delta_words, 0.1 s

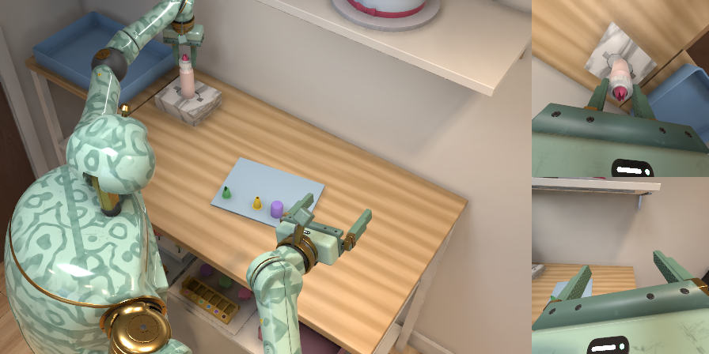R 154 882 728, 56 11 82, 81 -26 -52, 110. L -210 1166 1531, 0 100 -1, -99 0 15, 40. Base. Camera 1345, 2 74 67, 100 -3 0

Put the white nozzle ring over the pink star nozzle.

R right 0 L left 1 down 5 tipaway 0 close 4 B500500500
